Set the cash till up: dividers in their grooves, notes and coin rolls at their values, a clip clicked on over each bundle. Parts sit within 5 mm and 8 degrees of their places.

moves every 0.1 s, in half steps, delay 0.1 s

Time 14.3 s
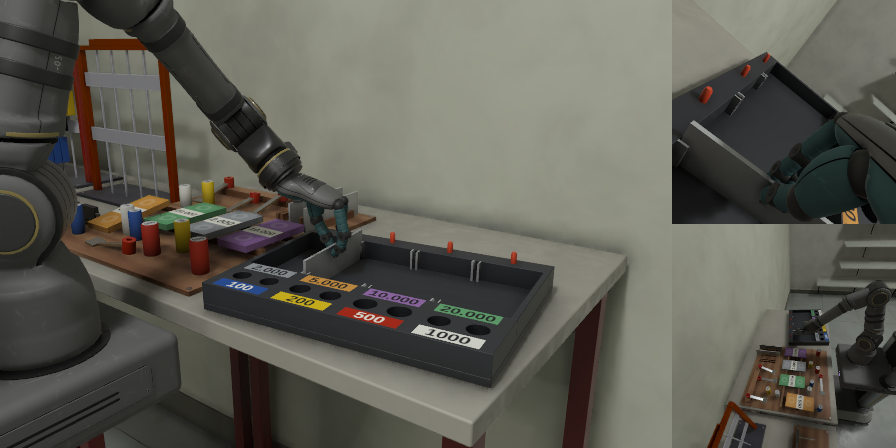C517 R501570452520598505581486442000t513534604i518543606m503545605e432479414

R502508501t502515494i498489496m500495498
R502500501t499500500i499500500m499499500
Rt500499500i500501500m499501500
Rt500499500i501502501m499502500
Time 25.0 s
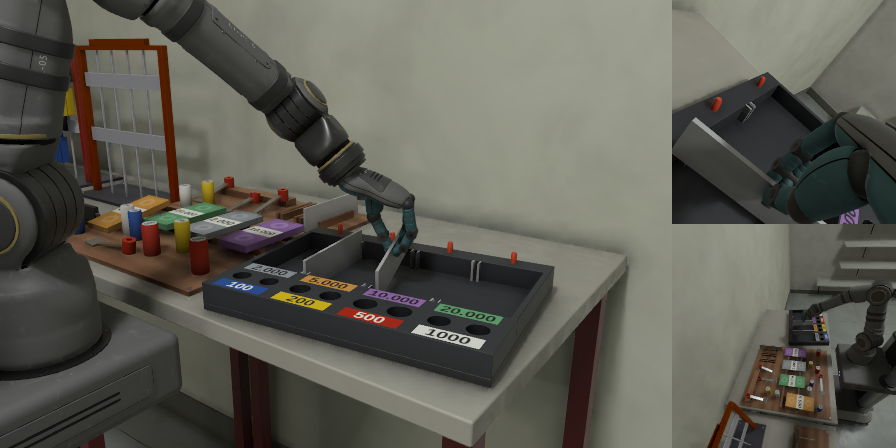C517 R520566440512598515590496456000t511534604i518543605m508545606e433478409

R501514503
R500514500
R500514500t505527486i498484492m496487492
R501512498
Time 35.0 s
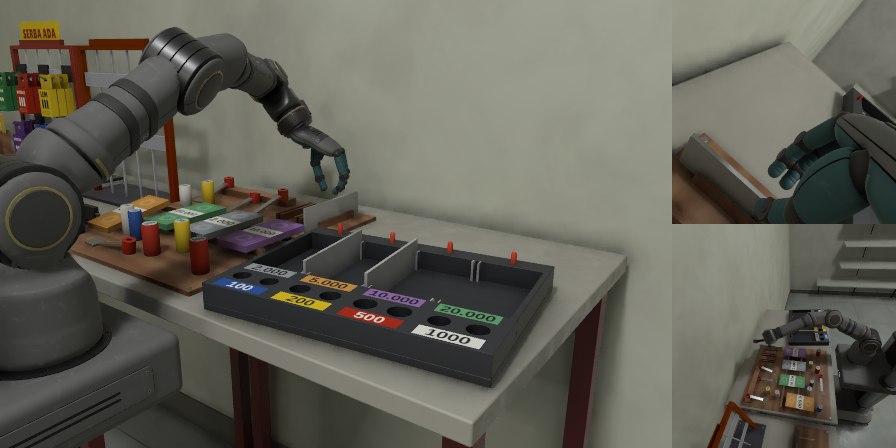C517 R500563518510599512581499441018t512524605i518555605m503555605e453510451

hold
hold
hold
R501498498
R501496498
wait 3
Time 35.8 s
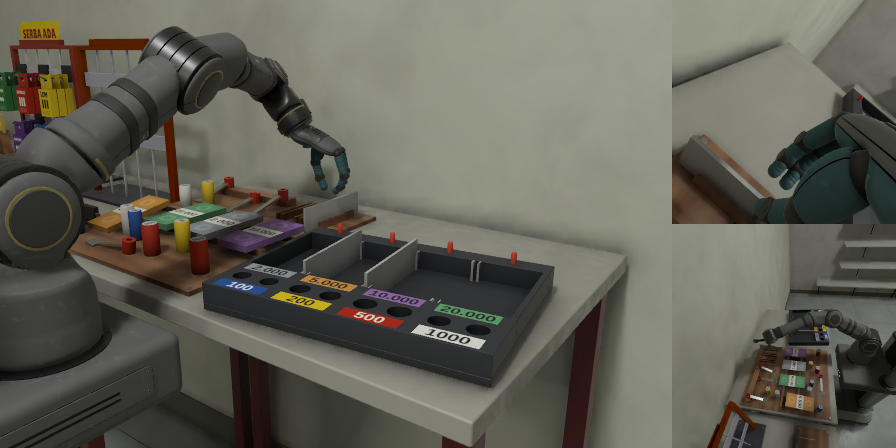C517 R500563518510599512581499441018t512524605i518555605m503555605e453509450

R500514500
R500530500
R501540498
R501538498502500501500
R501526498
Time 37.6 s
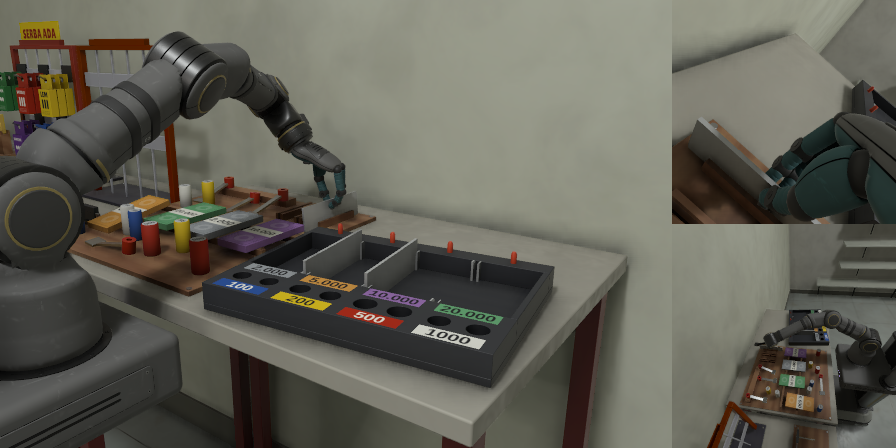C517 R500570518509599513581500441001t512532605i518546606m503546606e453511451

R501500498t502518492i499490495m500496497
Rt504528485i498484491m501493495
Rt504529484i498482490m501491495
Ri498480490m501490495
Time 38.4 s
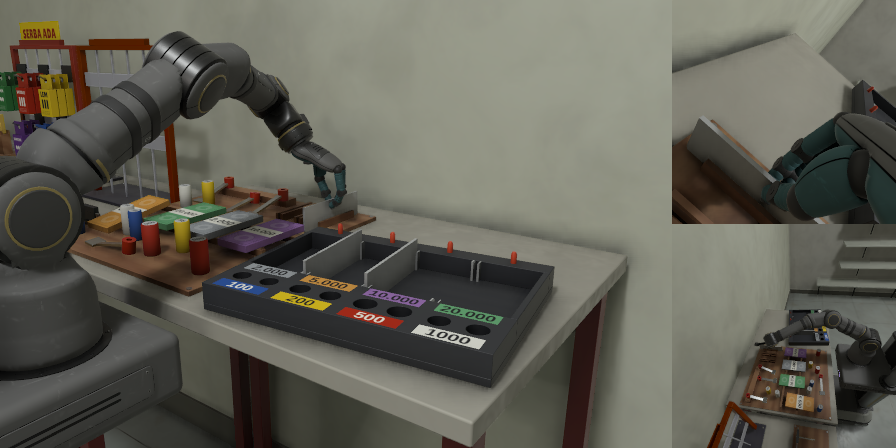C517 R500570518509599513581500441000t513535604i517546605m504546605e453511451

R507424483501498498500e499468476
R515418459
R530426429
R542444401498498499500
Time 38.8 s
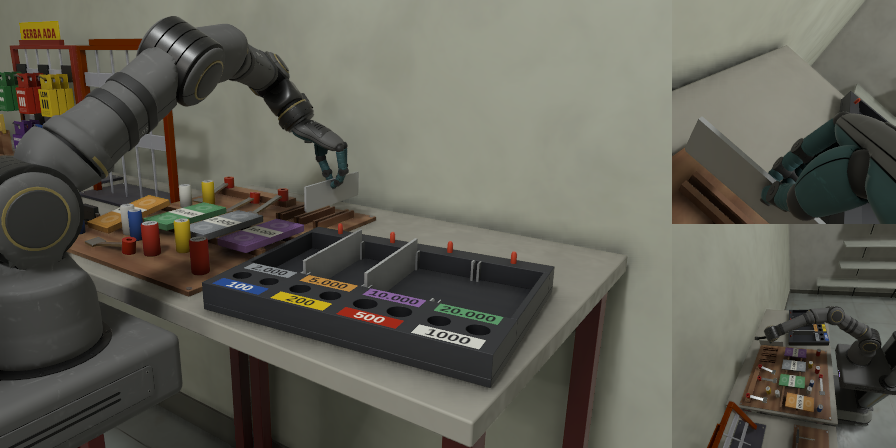C517 R503557513510599513582500442000t513535604i517545605m504545605e454504445

R550466382
R552480374498496499500
R552490371498496499500e488442406
R552494371498496499500
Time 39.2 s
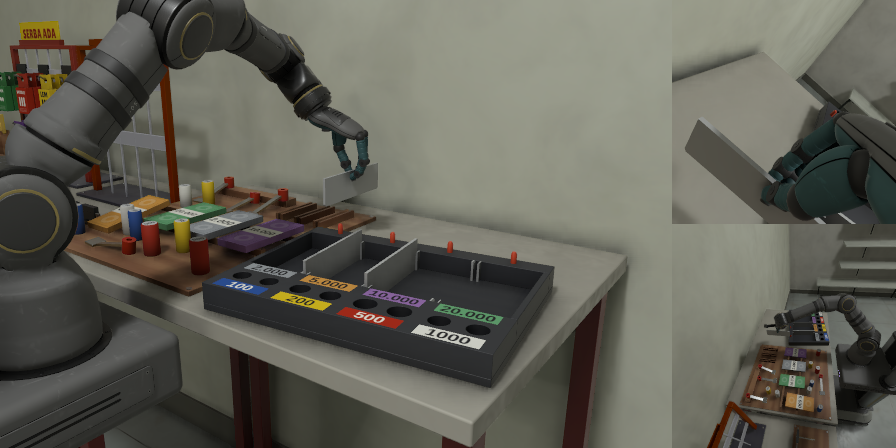C517 R511553493511599513583499444000t513535604i517545605m504545605e453492429

R553496370
R553496370498498499500
R554496372498496499500
R554496372
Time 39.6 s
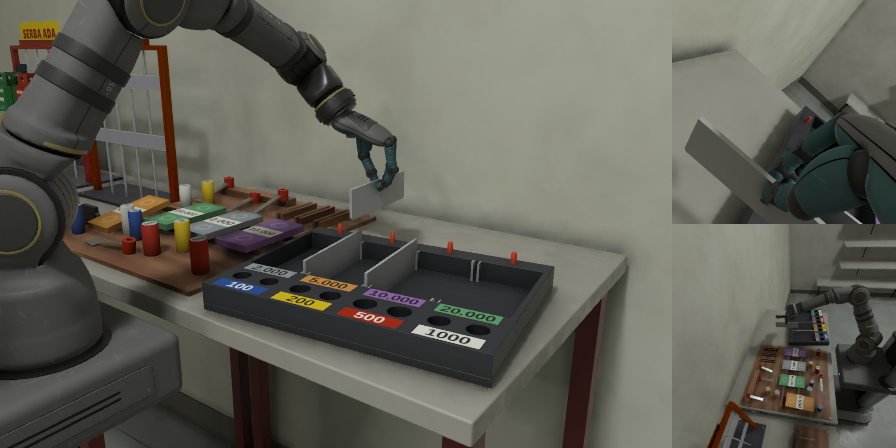C517 R520552472511599513584498445000t513535604i517545605m504545605e448485416

R554496372498496499500
R552496371
R552498371498496499500e478488461
R552502374
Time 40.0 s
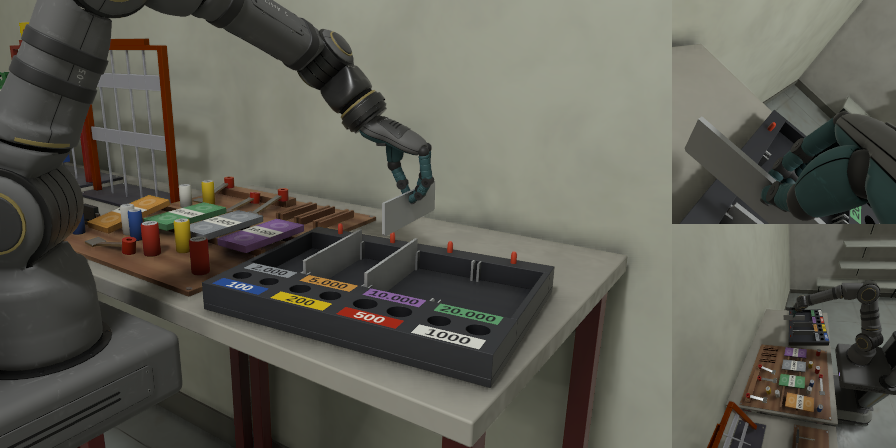C517 R529552450511599513585497447000t513535604i517545605m504545605e443482409

R552514378
R548528388499498497500
R535540415
R521546447
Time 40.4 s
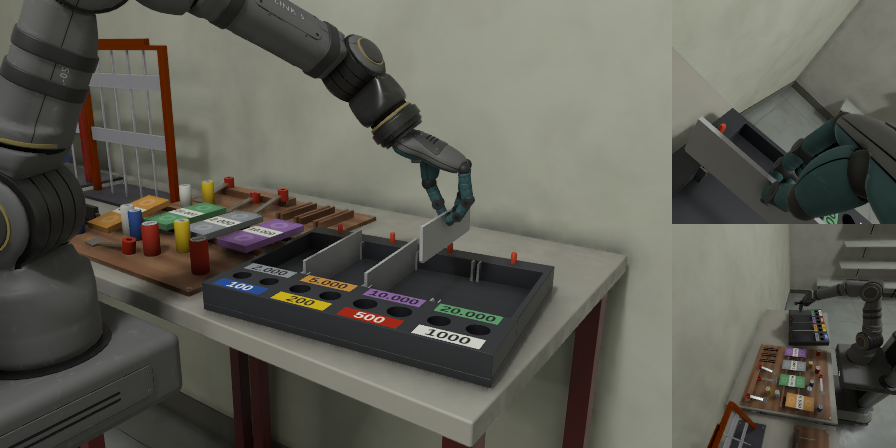C517 R538555431512598513586496448000t513535604i517545605m504545605e443482404

R509536475500498500500
R504520493
hold
hold
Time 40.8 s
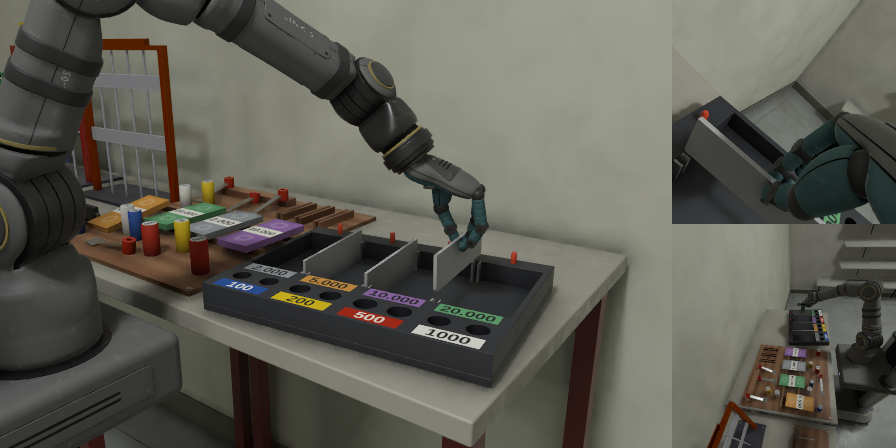C517 R539560428512598513586496449000t513535604i517545605m504545605e445482404

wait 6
R500500500502500501500
R500502500502498504500
R500504500502496504500
R500506500502496504500
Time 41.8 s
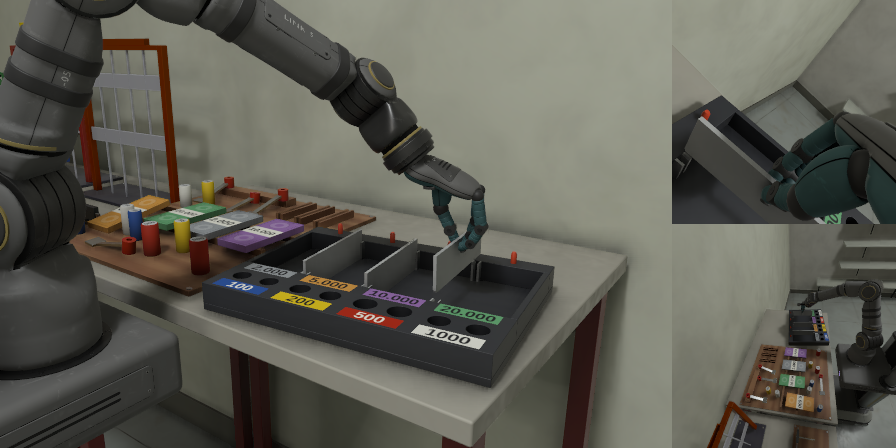C517 R539560428511598514586497450000t513535604i517545605m504545605e445483403

R500510500
R500512500
R500514500
R502514501
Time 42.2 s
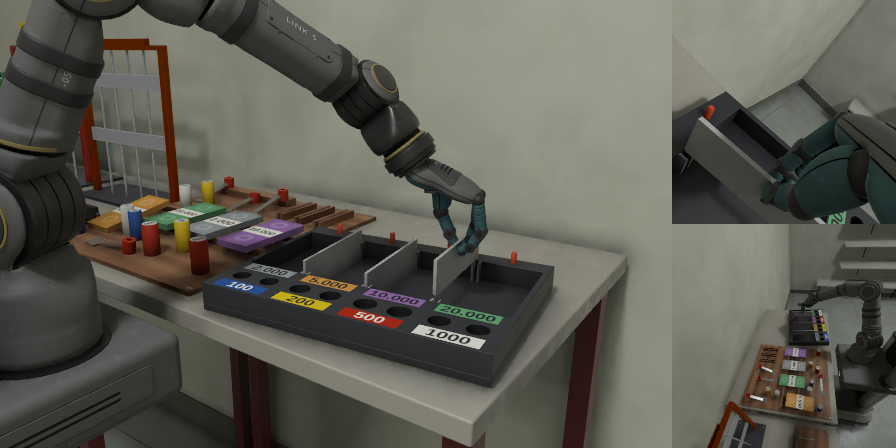C517 R539562428510598514587499451000t513535604i517545605m504545605e446483403

R502514501
R502514501
R500514500
R500516500
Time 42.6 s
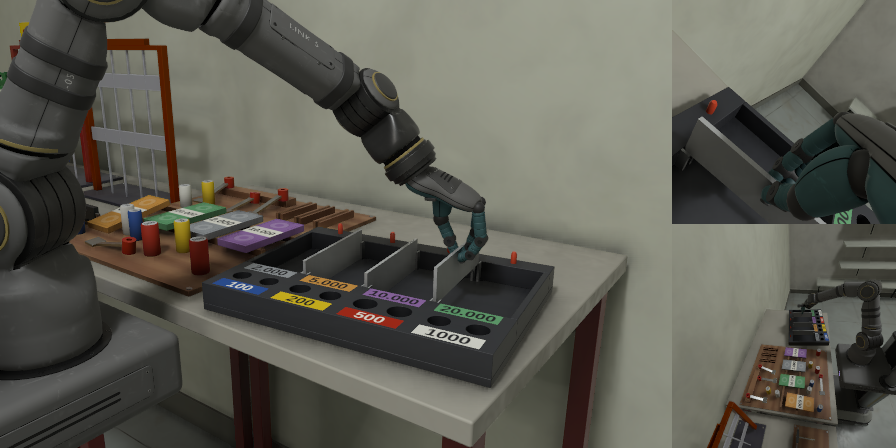C517 R539564428510598514587499451000t512535604i517545605m504545605e447483403

R501516503
R501518503
R501518503
R501518503
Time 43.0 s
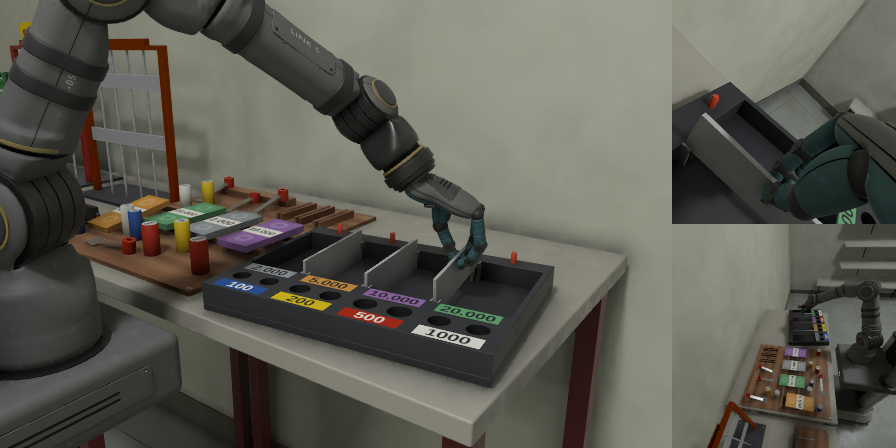C517 R539566428510598514587498451000t512535604i517545605m504545605e447484403

R501518503
R501518503
R501518503
R502518501
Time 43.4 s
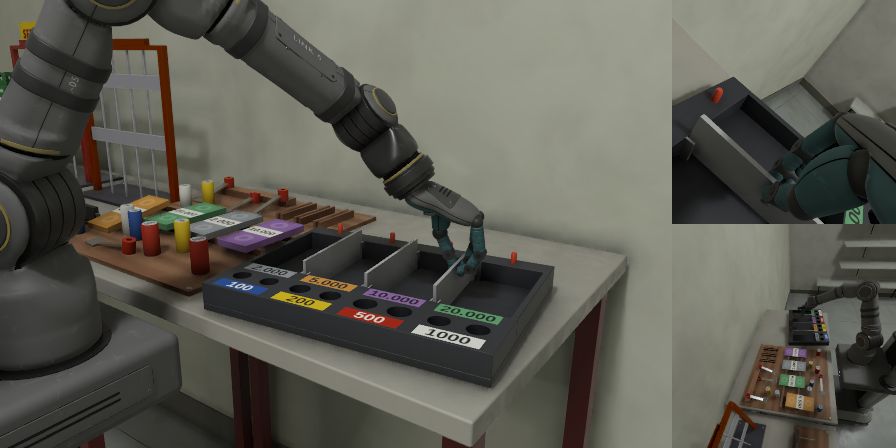C517 R539568428510598515587498451000t512535604i517545605m504545605e449484403

R502518501
R500520500e512508493
R499518502
hold
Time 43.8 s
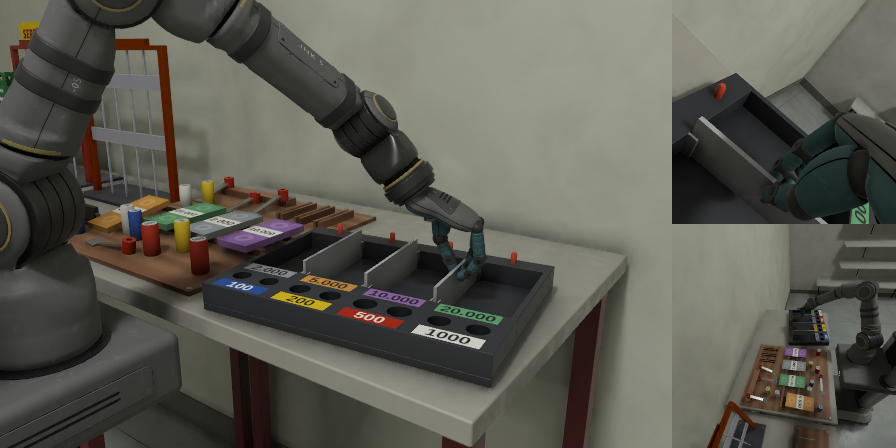C517 R539570428510598515587498451000t512535604i517545605m504545605e449485403

hold
hold
R500510500t503522490i499485494m500493497
R500504500t501508497i500495498m500498499
R502502501t500499500i499500500m500501500
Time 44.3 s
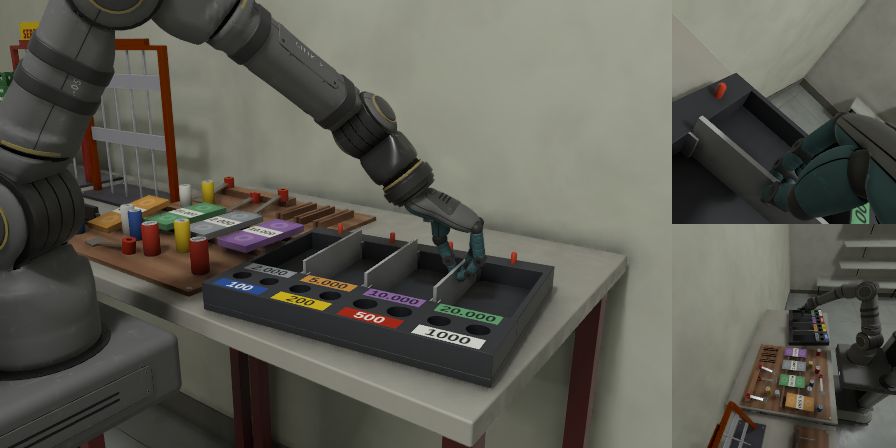C517 R539570428510598514587498451000t513535604i518546606m504545605e449485403

Rt499499500i498501500m500501500
Rt500498500i499502500m500502500
Rt500498500i500502500m500502500
Rt500494500i500506500m500506500
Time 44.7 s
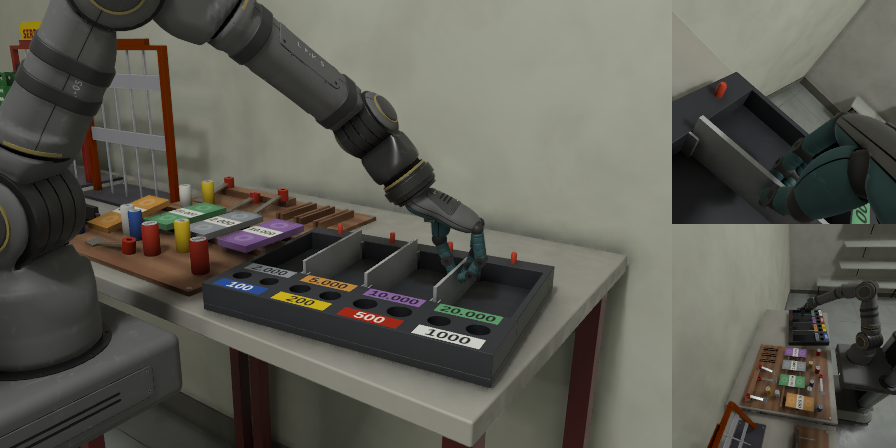C517 R539570429510598514587499451003t513532605i517548606m504548605e449485403

R500500500t500492500i500506499m500506500
Rt500494500
Ri501502500
R500492500t500497500i501502500m500502500
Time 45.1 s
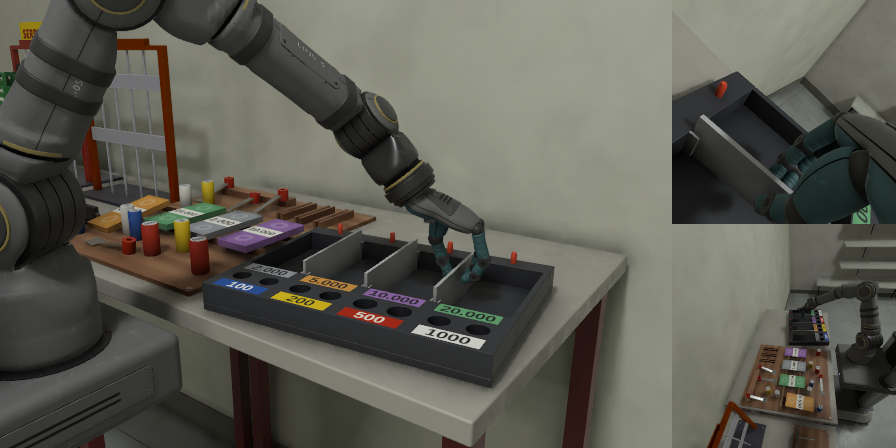C517 R539570428510598514587499451015t513526605i517553605m504553605e449485403

R500468500t500492500i501507500m500507500
R498444503500498500500t500487500i500513500m500513500
R491424511498492499500t500483500i500517500m500517500
R480424520497484498500t500482500i500518500m500518500
